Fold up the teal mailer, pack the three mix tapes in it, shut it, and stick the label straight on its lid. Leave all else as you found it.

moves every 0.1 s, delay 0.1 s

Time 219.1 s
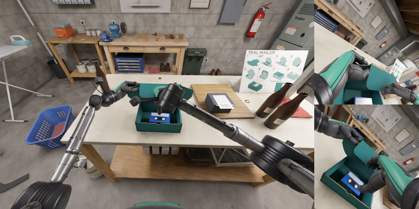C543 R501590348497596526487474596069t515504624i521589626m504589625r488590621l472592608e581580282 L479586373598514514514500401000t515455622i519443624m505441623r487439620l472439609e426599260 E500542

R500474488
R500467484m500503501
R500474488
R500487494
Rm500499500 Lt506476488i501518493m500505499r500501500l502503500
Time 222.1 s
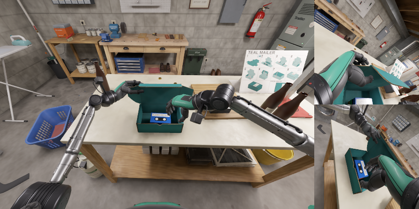C543 R520597335489599512424484563040t515519624i521575625m504574626r488575622l473578610e610570264 L479586372598515514514500401040t515480624i521426625m504424625r488425622l473424609e426599260 E500542

R483530526498487500500 L499499501m500501500
R479534528499490500500 L492498500500500502500
R483534524500493499500 L482496498500500505500
R490530515500496499500 L475495496499501507500
R496523506 L473495495499501508500
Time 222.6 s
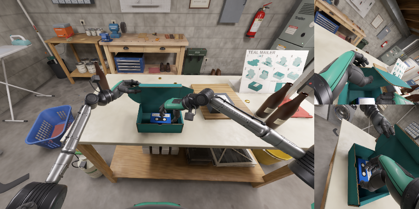C544 R513613346488599507413486548040t515519624i521575625m504574626r488575622l473577610e600575272 L474585372597519514514500401040t515480624i521426625m504425625r488425622l473423609e423598259 E500542

R500517501 L479495496499501506500
R501512500 L488497498
R501512499 L495499500500500501500
R500512500 L498501502500500501500
Rt500498501
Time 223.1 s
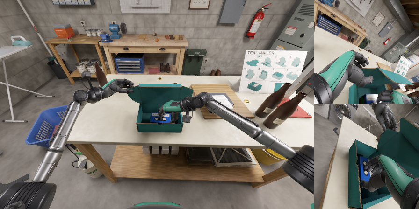C543 R513617348488599507413486548038t515521623i521575625m504574626r488575622l473577610e597577274 L467583371596526513513500401040t515480624i521426625m504425625r488425622l473423609e417596260 E500542

Rt500497502
hold
Rt499497502
L500501503
Rt499496501 L500502504
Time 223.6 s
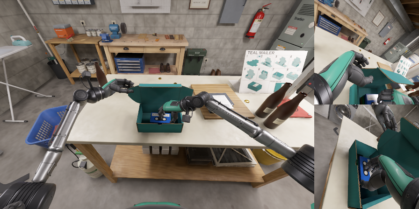C543 R513617348489599507413487548038t515521624i521575625m504574626r488575622l473577610e597577274 L467584371596526513513500401040t515480624i521426625m504425625r488425622l473423609e417596260 E500542

L500503504
hold
Rt499496501
hold
Rt499496501 L500502502
R500511500 L497513502499500504500
R500509500t499495501 L493525501499500509500
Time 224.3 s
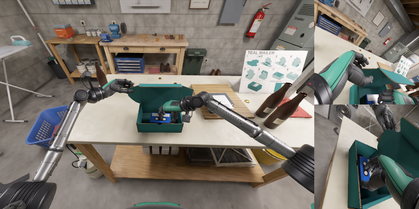C543 R513616348489599507413487548039t515520624i521575625m504574626r488575622l473577610e597577274 L467584371596526513513500401040t515480624i521426625m504425625r488425622l473423609e417596260 E500542

L493525494498497509500
R500508500 L497517484499493506500
L503508475500490503500
L509503471500488501500
L516500472500487500500
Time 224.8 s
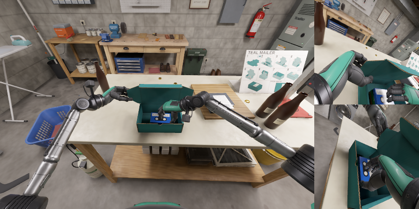C543 R512616348489599507413487548040t515519625i521575625m504574626r488575622l473577610e597577274 L465594365591537520522500402040t515480624i521426625m504425625r488424622l473423609e414598251 E500542

L523500476500488499500m500501500
L528499481500488499500m500502500
Rt500497500 L531500486500488499500e541514479
L530499491500489500500i500503500e534510486
L526499496500492500500i500504500e525505493
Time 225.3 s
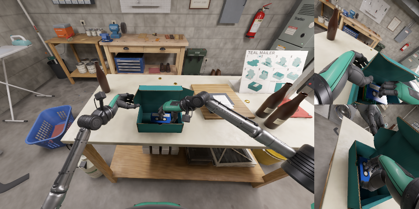C543 R512616348489599507413487548040t515519625i521575625m504574626r488575622l473577610e597577274 L474594354584537541544500410041t515480624i521423626m504426625r488425622l473423609e428606235 E500542

L517500499500496500500i500506500e512502498
L509501501e500500501
Li500505499e495499502
hold
L501500502500500500500
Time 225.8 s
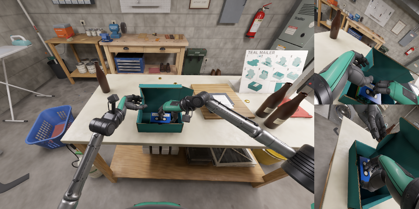C543 R512616348489599507413487548040t515519624i521575625m504574626r488575622l473577610e597577274 L481594353580537547551500414039t515480624i521427626m504426625r488425622l473423609e433607233 E500542

Li500501500
L495501502500502500500
Rt500497501 L487501503499505500500i500499500
L476501498499508500500
L469501491500510500500
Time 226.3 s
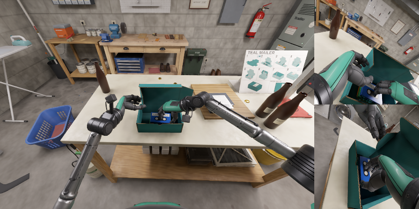C543 R512616348488599507413486548040t515519624i521575625m504574626r488575622l473577610e597577274 L479594354581537545548500412038t515481624i521428625m504426625r488425622l473423609e429606234 E500542

L473501482500507500500i500499500
R501508499 L483499478
L494500484
L499500494
Li500499500
